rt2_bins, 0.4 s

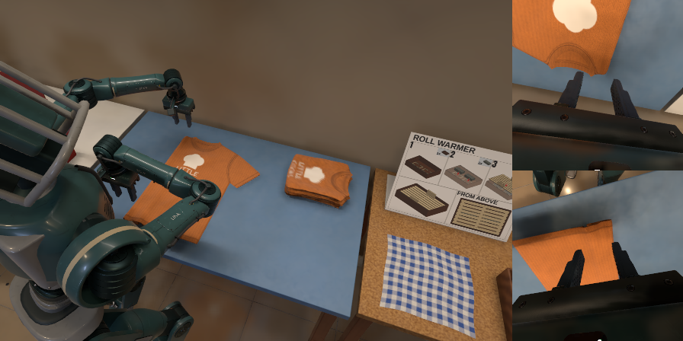R 243 107 940, 0 1 -100, -40 92 1, 45. L 612 262 941, 11 4 -99, -40 92 -1, 45. Base. Camera -17 -642 1808, 53 43 -73, 66 -75 4

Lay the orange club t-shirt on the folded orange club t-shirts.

0 128 128 128 128 128 128 151 128 128 128 128 128 128 151 131 122 128
